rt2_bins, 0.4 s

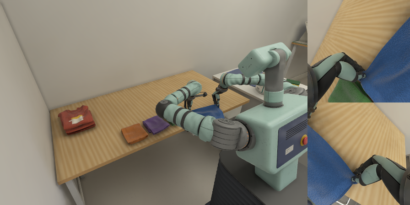R 514 -167 811, -35 12 -93, 93 -11 -36, 0, tips 13 29 105, 18 40 105, 4 39 106. L 559 42 811, -26 15 -95, -94 20 29, 0, tips 14 -31 105, 18 -43 106, 4 -41 104. Base. Camera -200 691 1523, 74 -38 -55, -48 -88 -4

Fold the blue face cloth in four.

0 143 126 126 135 130 106 255 128 128 128 128 128 128 128 128 128 170 117 126 132 120 94 255 128 128 128 128 128 128 128 128 128 128 128 128
